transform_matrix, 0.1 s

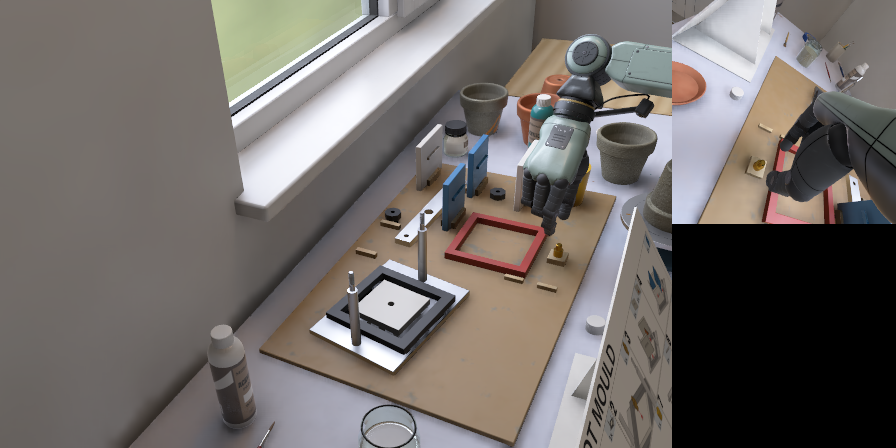R 412 21 840, -1 -1 -100, 26 96 -1, 20, tips 20 29 149, 20 83 150, 8 52 90, -14 48 80. Camera 320 1020 1478, 38 -75 -55, -91 -41 -7
matrix: -0.965 0.263 -0.005 0.412 0.263 0.965 -0.010 0.021 0.002 -0.011 -1.000 0.840; gripper: 0.020; thumb: 0.020 0.029 0.149; index: 0.020 0.083 0.150; middle: 0.008 0.052 0.090; ring: -0.014 0.048 0.080

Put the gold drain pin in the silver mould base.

matrix: -0.966 0.258 0.004 0.410 0.258 0.966 -0.004 0.026 -0.005 -0.003 -1.000 0.836; middle: 0.008 0.053 0.090; ring: -0.013 0.048 0.079
